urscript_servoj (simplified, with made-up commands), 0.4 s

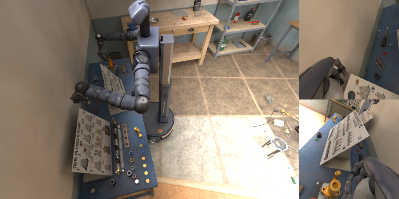R joints 48 45 -40 82 102 -95 -61, 492 -242 991, -22 7 -97, -3 100 8, 0, tips 18 36 106, 19 56 108, 6 45 63, -10 43 56, -22 42 51. L joints 111 100 -94 109 104 -71 -19, 420 460 1153, 0 0 -100, -88 48 0, 23, tips 17 -21 106, 16 -73 108, 6 -44 74, -10 -40 66, -21 -39 60. Torso joints 772. Base. Camera -46 1007 1860, 6 -63 -77, -100 -5 -4
right: servoj([0.8371, 0.7940, -0.7055, 1.4256, 1.7878, -1.6551, -1.0718])
right: rq_move(255)
right: set_thumb([0.018, 0.036, 0.106])
right: set_index([0.019, 0.056, 0.108])
right: set_middle([0.006, 0.045, 0.063])
right: set_ring([-0.010, 0.043, 0.056])
right: set_little([-0.022, 0.042, 0.051])
left: servoj([1.9360, 1.7367, -1.6436, 1.9005, 1.8127, -1.2448, -0.3287])
left: rq_move(194)
left: set_thumb([0.017, -0.021, 0.106])
left: set_index([0.016, -0.073, 0.108])
left: set_middle([0.006, -0.044, 0.074])
left: set_ring([-0.010, -0.040, 0.066])
left: set_little([-0.021, -0.039, 0.060])
set_torso([0.772])
set_base([0.000, 0.000, 0.0000])

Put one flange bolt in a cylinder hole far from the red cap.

right: servoj([0.8590, 0.6528, -0.8047, 1.2278, 1.7018, -1.7451, -1.3738])
right: set_thumb([0.019, 0.041, 0.104])
right: set_index([0.020, 0.051, 0.105])
right: set_ring([-0.011, 0.043, 0.056])
right: set_little([-0.021, 0.042, 0.051])
left: servoj([1.9355, 1.7361, -1.6448, 1.8983, 1.8144, -1.2438, -0.3305])
set_base([0.000, 0.000, -0.0002])
